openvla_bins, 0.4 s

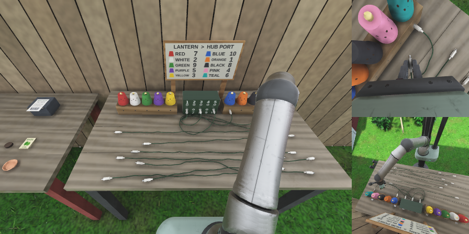R 531 -30 888, 25 49 83, 67 53 -52, 11. Base. Head 0 46. Camera 704, 0 -70 -72

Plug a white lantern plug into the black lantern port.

115 125 132 128 87 85 0 128 128 128 128 128
